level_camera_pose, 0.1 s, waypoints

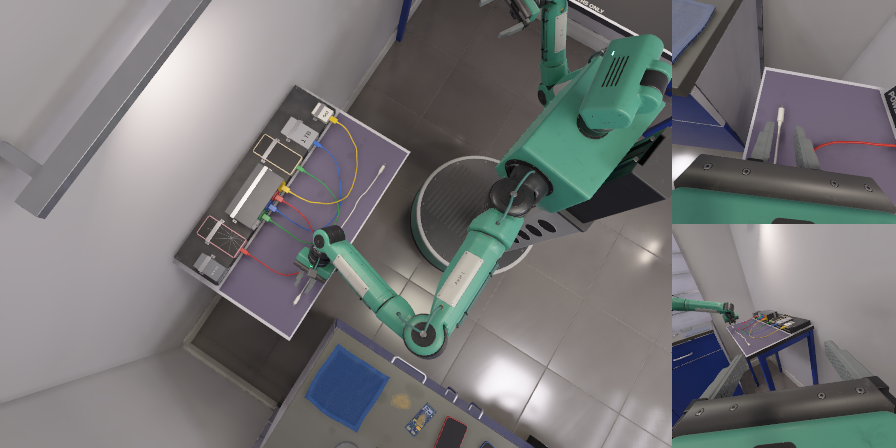R 471 1183 833, -90 7 -43, -43 2 90, 110. L -112 1334 28, -41 67 -62, -83 0 56, 28. Base. Camera 2238, -1 99 16, 100 1 0
R618796458410507457457502590110 L472834257459567438417500556028 B500500500

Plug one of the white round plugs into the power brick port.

L472835255461568438415500553028
